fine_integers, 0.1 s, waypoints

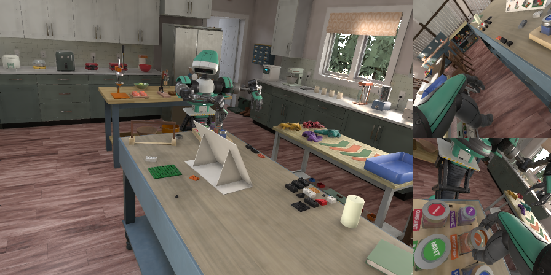R 541 -106 125, 0 -1 -100, -71 71 0, 51, tips 15 14 124, 24 80 126, 6 80 125, -10 43 56, -22 42 51. L 439 276 193, -1 0 -100, -100 0 1, 61, tips 15 -9 124, 24 -84 125, 6 -85 125, -10 -40 66, -22 -39 59. Base. Camera 2387 -1125 770, -84 42 -34, 42 90 8
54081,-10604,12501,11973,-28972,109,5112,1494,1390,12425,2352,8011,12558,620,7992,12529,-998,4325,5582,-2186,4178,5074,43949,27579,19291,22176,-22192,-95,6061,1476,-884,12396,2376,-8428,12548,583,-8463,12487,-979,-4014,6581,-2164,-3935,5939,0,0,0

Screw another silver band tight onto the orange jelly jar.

54081,-10604,12501,11950,-28978,109,3665,1594,3790,11925,2298,6772,12345,675,6794,12236,-1036,4282,5581,-2139,4152,5094,43948,27500,19254,22143,-22248,-98,6152,1479,-844,12392,2379,-8392,12549,581,-8468,12483,-981,-4022,6532,-2119,-3973,5818,3,7,-6
